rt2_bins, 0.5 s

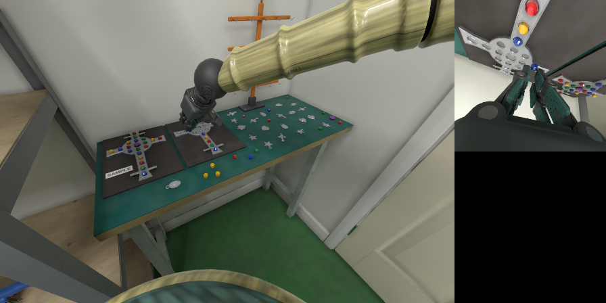R 499 426 67, 18 63 -76, -96 28 0, 11. Camera 123 44 369, 66 39 -64, 51 -86 0

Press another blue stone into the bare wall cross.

0 144 129 123 129 128 111 255
